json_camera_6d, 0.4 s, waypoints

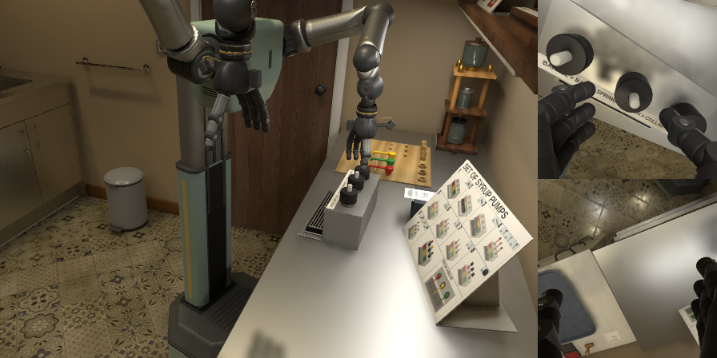R -68 -95 875, -3 89 45, 58 -35 74, 126, tips 0 -75 145, 23 74 147, 0 74 147, -23 74 147. L 285 -59 1359, -4 89 45, 8 45 -89, 63, tips 0 41 145, 23 -39 146, 0 -40 147, -23 -40 147. Base. Camera 1626, 3 -90 -44
{"right": {"position": [-0.068, -0.095, 0.875], "rotation": [-0.815, -0.284, 0.505, 0.579, -0.346, 0.738], "gripper": 0.126, "thumb": [0.000, -0.075, 0.145], "index": [0.023, 0.074, 0.147], "middle": [0.000, 0.074, 0.147], "ring": [-0.023, 0.074, 0.147]}, "left": {"position": [0.285, -0.059, 1.359], "rotation": [0.996, -0.002, 0.087, 0.078, 0.450, -0.889], "gripper": 0.063, "thumb": [0.000, 0.041, 0.145], "index": [0.023, -0.039, 0.146], "middle": [0.000, -0.040, 0.147], "ring": [-0.023, -0.040, 0.147]}, "base": [0.000, 0.000, 0.000]}

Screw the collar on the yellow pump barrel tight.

{"right": {"position": [-0.068, -0.095, 0.875], "rotation": [-0.815, -0.283, 0.506, 0.579, -0.346, 0.739], "gripper": 0.126, "thumb": [0.000, -0.075, 0.145], "index": [0.023, 0.074, 0.147], "middle": [0.000, 0.074, 0.147], "ring": [-0.023, 0.074, 0.147]}, "left": {"position": [0.279, -0.028, 1.364], "rotation": [0.937, -0.122, 0.328, 0.348, 0.429, -0.833], "gripper": 0.064, "thumb": [0.000, 0.042, 0.145], "index": [0.023, -0.039, 0.146], "middle": [0.000, -0.039, 0.146], "ring": [-0.023, -0.040, 0.147]}, "base": [0.000, 0.000, 0.000]}
